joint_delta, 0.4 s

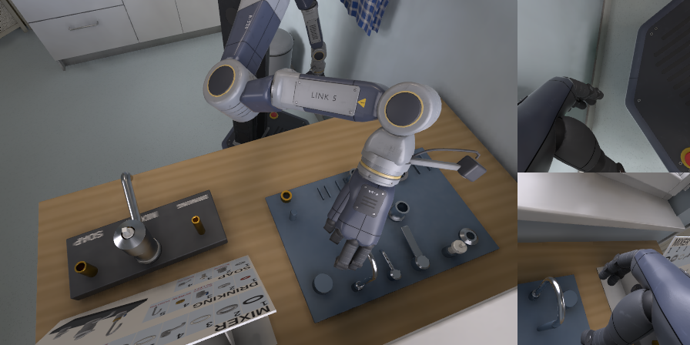R joints 77 68 -64 80 25 -101 71, 422 -614 1006, 0 0 -100, 3 -100 0, 69, tips 15 5 125, 24 89 125, 7 89 126, -10 40 66, -21 39 60. L joints -12 -19 14 38 23 -13 -23, 82 239 436, -49 0 -87, -87 0 49, 96, tips 15 12 123, 21 -106 124, 4 -106 125, -13 -107 122, -28 -104 102. Torso joints 603. Base. Camera 351 -826 1505, -23 45 -86, 89 45 0

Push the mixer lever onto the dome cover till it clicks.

R501500500500500502499499t500500500i500501500m500500500r500500500l500500500 L503500499501497500501500 B514522615
